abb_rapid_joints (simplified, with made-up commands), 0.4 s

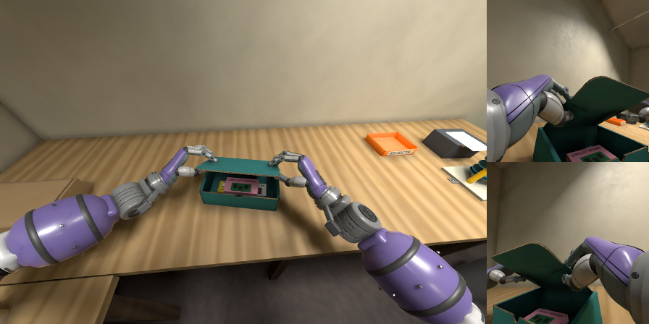R joints 20 43 -20 121 -29 6 105, 463 -83 137, 42 84 -35, 70 -6 71, 4, tips 15 39 122, 22 57 124, 5 58 122, -13 59 122. L joints 53 60 -59 108 41 23 55, 488 89 133, 25 -90 -35, -72 7 -69, 0, tips 14 -41 123, 29 -54 123, 4 -58 123, -12 -60 121. Torso joints 440. Base. Head 0 46. Camera 162 0 475, 69 0 -72, 0 -100 0
T_ROB_R: MoveAbsJ [19.8,42.5,-19.9,120.6,-28.7,6.0,104.8], v10, fine, tool0;
T_ROB_R: g_MoveTo 3.6;
T_ROB_R: Set_thumb [14.7,38.7,122.1];
T_ROB_R: Set_index [22.3,56.6,123.9];
T_ROB_R: Set_middle [4.9,58.0,122.5];
T_ROB_R: Set_ring [-12.7,59.3,121.7];
T_ROB_L: MoveAbsJ [53.4,60.3,-58.7,108.2,40.7,22.9,54.6], v10, fine, tool0;
T_ROB_L: g_MoveTo 0.0;
T_ROB_L: Set_thumb [13.8,-40.7,122.9];
T_ROB_L: Set_index [28.7,-53.6,123.4];
T_ROB_L: Set_middle [4.2,-57.9,123.2];
T_ROB_L: Set_ring [-12.4,-60.2,120.9];
Set_torso [440.2];
Set_base [0.0,0.0,0.0];
Set_head [-0.1,46.1];

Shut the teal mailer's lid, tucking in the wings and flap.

T_ROB_R: MoveAbsJ [18.5,38.5,-15.2,116.0,-35.4,18.6,102.0], v50, fine, tool0;
T_ROB_R: g_MoveTo 19.7;
T_ROB_R: Set_thumb [15.0,29.4,123.5];
T_ROB_R: Set_index [22.2,65.5,125.4];
T_ROB_R: Set_middle [4.9,67.5,124.2];
T_ROB_R: Set_ring [-12.0,66.5,120.6];
T_ROB_L: MoveAbsJ [53.8,59.9,-59.3,107.8,40.3,22.9,55.2], v10, fine, tool0;
T_ROB_L: Set_thumb [20.2,-77.7,99.9];
T_ROB_L: Set_index [19.9,-37.3,114.8];
T_ROB_L: Set_middle [4.5,-49.3,119.6];
T_ROB_L: Set_ring [-11.6,-54.7,119.8];
Set_base [-0.1,0.0,0.0];
Set_head [0.0,46.1];
